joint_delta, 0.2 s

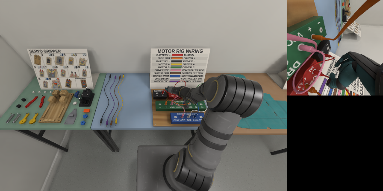R joints 23 23 7 125 -69 -38 -26, 531 -36 107, 70 -23 -67, 33 94 2, 12, tips 14 22 91, 14 57 92, 6 36 65. Torso joints 557. Base. Head 0 52. Camera 15 158 702, 62 0 -79, 0 -100 0

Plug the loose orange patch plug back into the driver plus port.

R447370536517212576909501t500500500i500500500m500500499 B500500500
